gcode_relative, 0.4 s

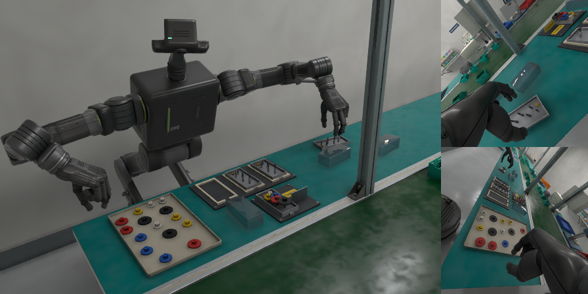R 503 -437 123, 1 0 -100, 37 93 0, 9, tips 15 30 124, 15 64 126, 6 44 74, -10 40 66, -22 39 59. L 450 421 66, 0 1 -100, -98 20 0, 66, tips 15 -6 124, 24 -87 125, 6 -87 125, -10 -41 66, -21 -39 60. Base. Camera 1400 -604 661, -78 46 -43, 54 84 -7

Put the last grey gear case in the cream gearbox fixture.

T1 G91 G1 X0.0 Y0.0 Z0.0 A0.0 B0.0 C0.0 S9.0
T2 G91 G1 X1.7 Y1.6 Z-10.6 A0.0 B0.0 C0.0 S65.6
